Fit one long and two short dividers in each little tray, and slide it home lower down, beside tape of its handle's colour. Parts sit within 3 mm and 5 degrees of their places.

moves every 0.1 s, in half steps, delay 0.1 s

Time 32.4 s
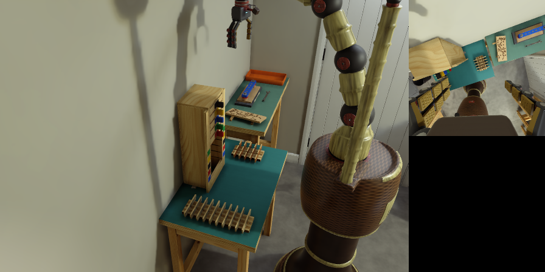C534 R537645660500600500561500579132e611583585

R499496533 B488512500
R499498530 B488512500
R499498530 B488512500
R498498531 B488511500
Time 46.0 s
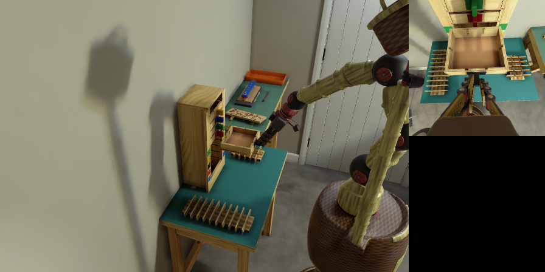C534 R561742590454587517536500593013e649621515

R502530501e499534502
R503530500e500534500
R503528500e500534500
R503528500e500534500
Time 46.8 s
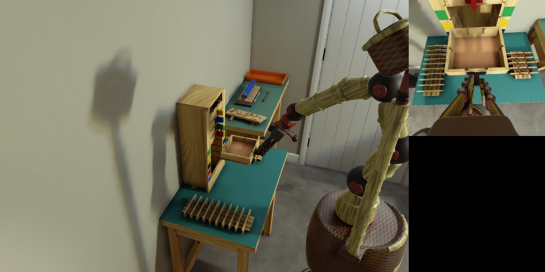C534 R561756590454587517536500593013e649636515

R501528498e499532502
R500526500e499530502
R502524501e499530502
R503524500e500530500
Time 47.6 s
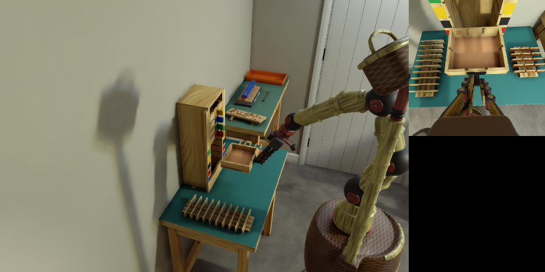C534 R561768590454587517536500593013e650649514

hold
hold
R502508501
R502520501
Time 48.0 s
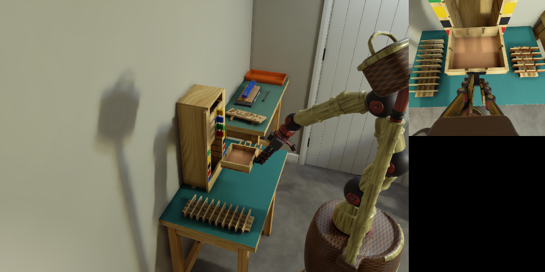C534 R561769590454587517536500593013e650650514

R502536501
R502548501
R503556500
R503556500
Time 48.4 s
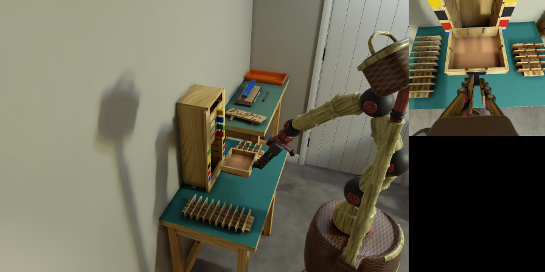C534 R560778591454587517536500593013e647652518

R503554500
R503554500
R503556500
R502556501
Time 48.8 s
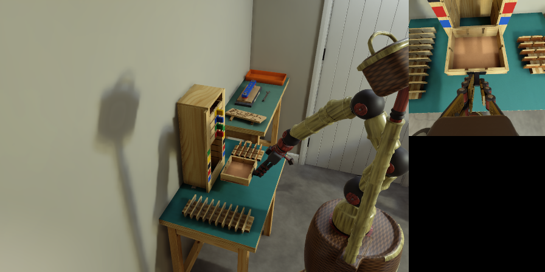C534 R560792591454587517535500593013e642657523

R502554501
R502550501
R503538500
R503524500
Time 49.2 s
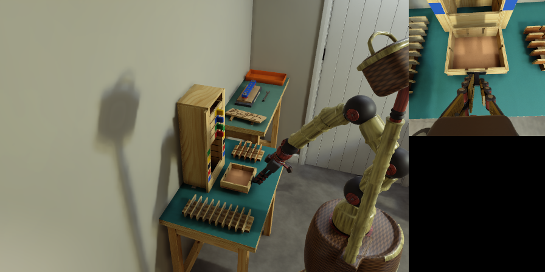C534 R560804591454587517535500593013e638665527

R503508500
hold
hold
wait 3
R500496500
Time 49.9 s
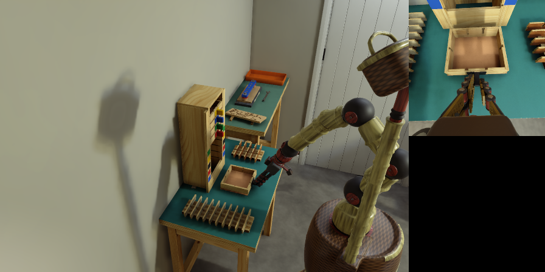C534 R560807591454587517536500593013e638668528

hold
R500496500
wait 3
R503498500
R503500500
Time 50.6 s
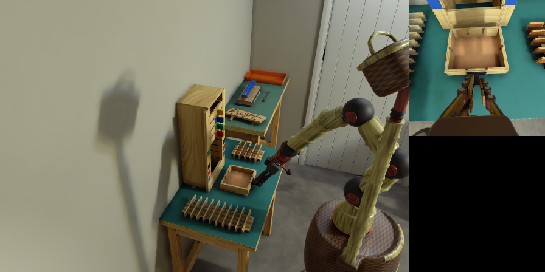C534 R560807591454587517536500593013e638668528

R503502500
R503504500
R503506500e498508503
R503504500e498508503
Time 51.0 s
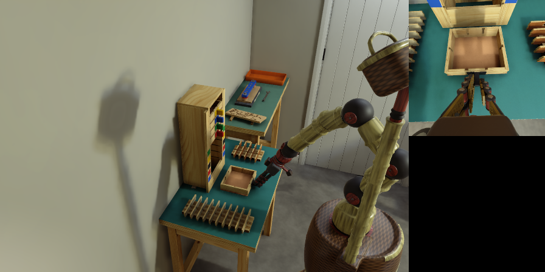C534 R560808591454587517536500593013e637669528

R503502500e498506503
R504502501e496502505
R503502500e495502506
R503498500
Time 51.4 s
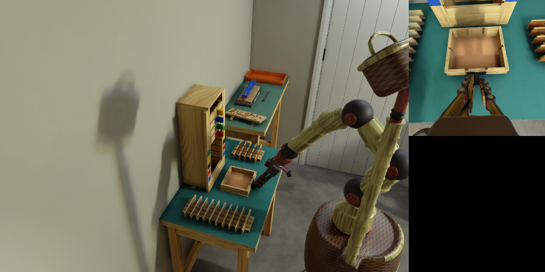C534 R560809591453587518535500594013e637670529

hold
hold
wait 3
R501498498500500500521
hold
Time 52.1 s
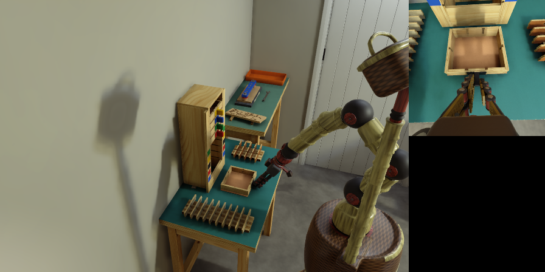C534 R560809591453587518536500593013e637670529

hold
hold
R502496501
hold
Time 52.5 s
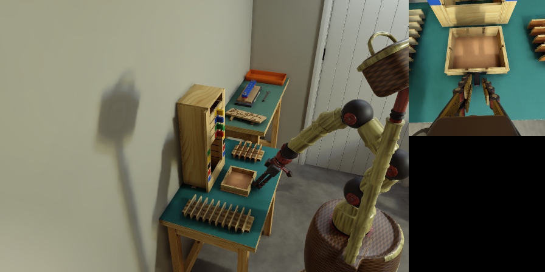C534 R560809591453587518535500593030e637670529

R503494500
R510484497
R515472496500502500484
R522460497
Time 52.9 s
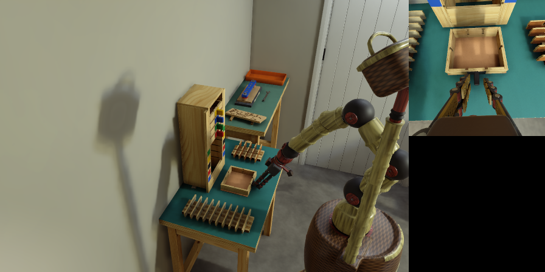C534 R561807591453587518536500593034e638669528

R523456502498506499500
R518470523494518498500
R510488544489530494500
R504498555488534493500
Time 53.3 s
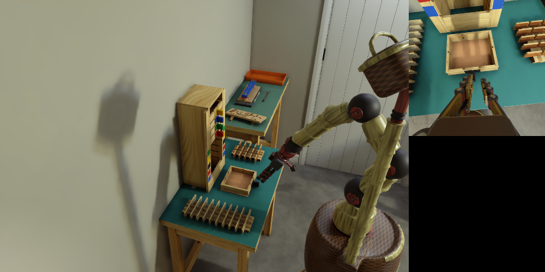C534 R566800594456588520545502589018e640662526

R504500558489534494500
R507498555489534494500
R506496552489534494500
R505498554489534494500
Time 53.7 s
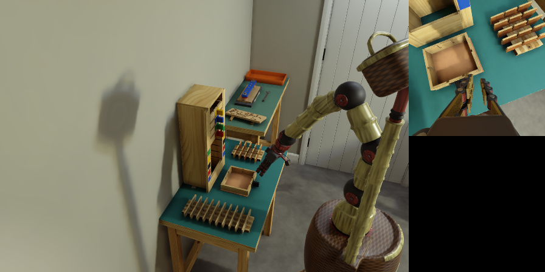C534 R566800606465591521566508574018e631656539

R505500554489536494500
R505498554489536494500
R505498554489536494500
R505498554489536494500
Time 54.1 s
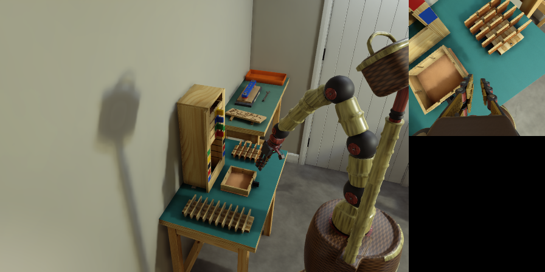C534 R567801618475595521584510554018e625655549

R505498554489534494500
R502496554489534494500
R504498552489536494500
R504498552491536496500
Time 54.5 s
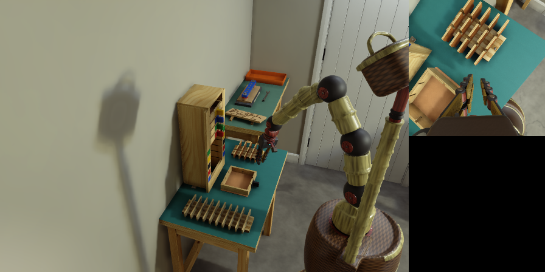C534 R567801630484597517595510529018e621658557

R504498552491534496500
R504496552489534494500
R504496552489534494500
R504498552489534494500
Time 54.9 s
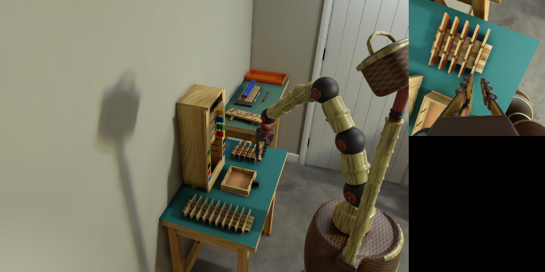C534 R568801642492599512600508502018e617664566

R505498551489534494500
R504498552489534494500
R503498550491532496500
R503498540492526497500
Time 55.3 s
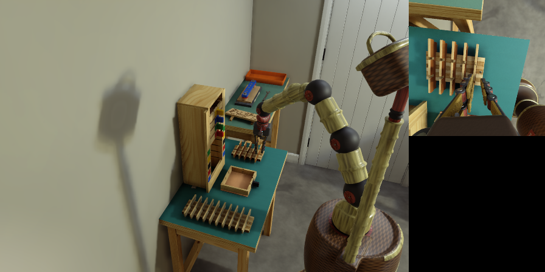C534 R569801654498600504597502476018e614672576

R503496527495520496500
R500496513
hold
R501496496502500501500
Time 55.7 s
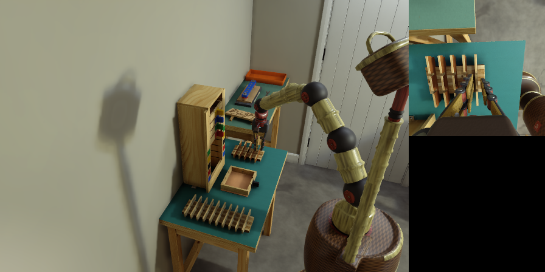C534 R569801660501600500593499464018e613677582

hold
R500498497
R498502493
R496508492500502500500
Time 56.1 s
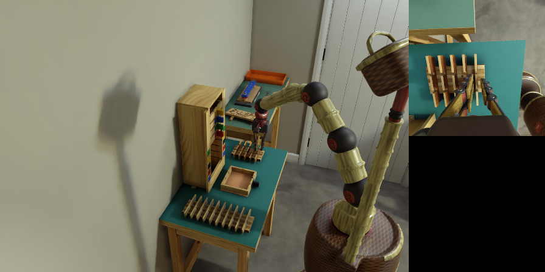C534 R569801660500600501593500464018e613677582

R496516492
R499522494500500500481
R501520496
R501512496
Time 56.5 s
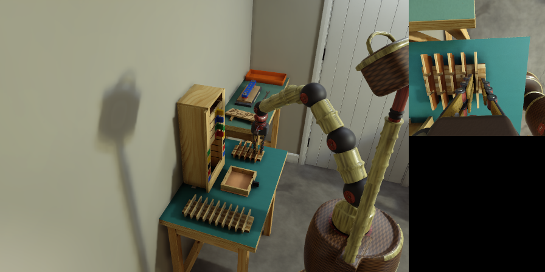C534 R569806659500600500593500464018e612678583

hold
R500498497
hold
hold
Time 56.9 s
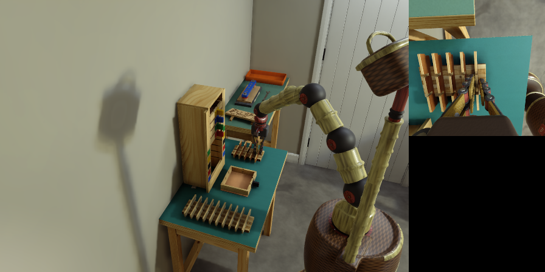C534 R568807658500600500593500464007e611679583

hold
hold
hold
hold
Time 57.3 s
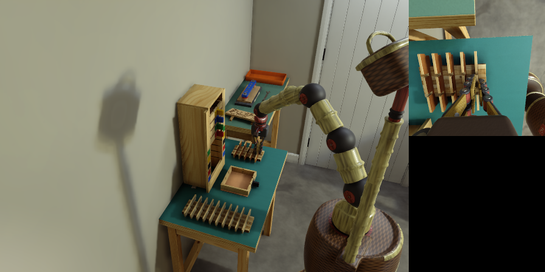C534 R568807658500600500593500464005e611679583

hold
hold
R501496496
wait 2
R500494497
R500484497
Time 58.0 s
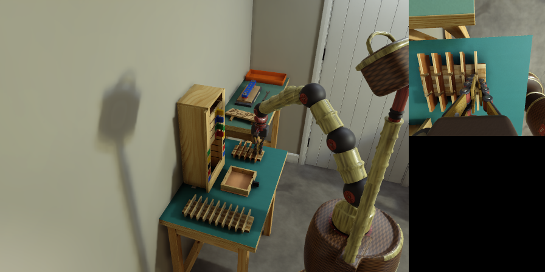C534 R568807658500600500593500464005e611679583

R500470497
R498454496
R497446490
R486460472
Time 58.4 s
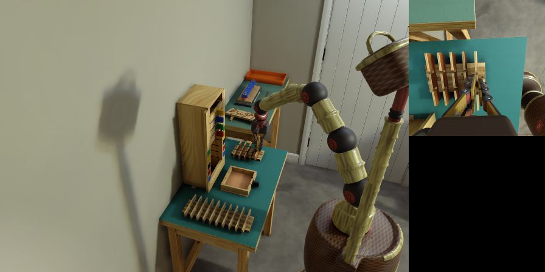C534 R568801658500600500593500464005e612676581

R472480450
R460494430501500498500
R453498416
R449500408
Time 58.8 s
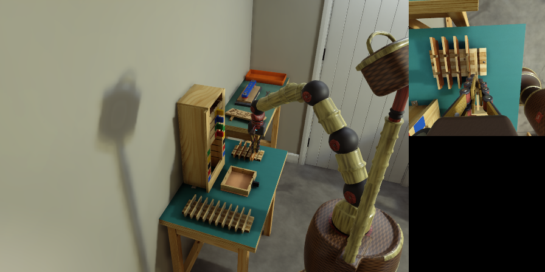C534 R561797646501600501593500464005e611671574

R449498408502500501500
R449498408503500500500
R449500408504500498500
R448500409
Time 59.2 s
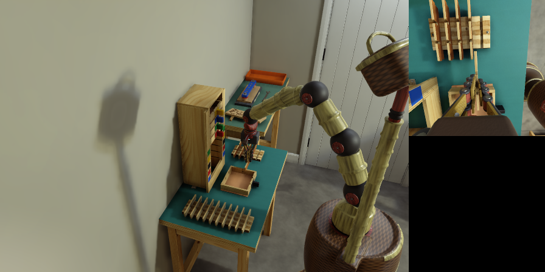C534 R550798626501600503593500464005e607667563

R451500409
R453498416
R459498425
R470498446
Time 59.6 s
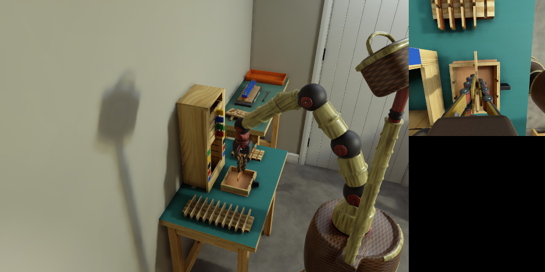C534 R538798607502600505593500464005e602665553

R484498468
R495498486
hold
hold
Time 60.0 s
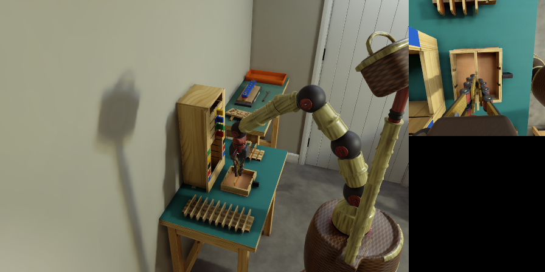C534 R535799600502600504593500464005e600664550

hold
hold
hold
R503496502
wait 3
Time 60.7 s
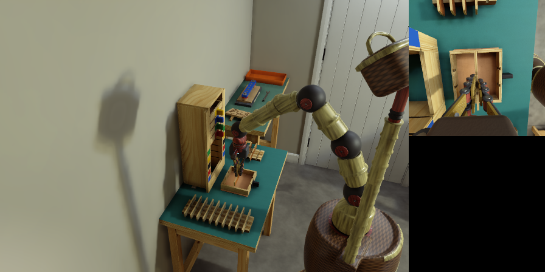C534 R535799601502600504593500464005e600664550

R503498502
R503500502
R503504502
R503506502
R504508501
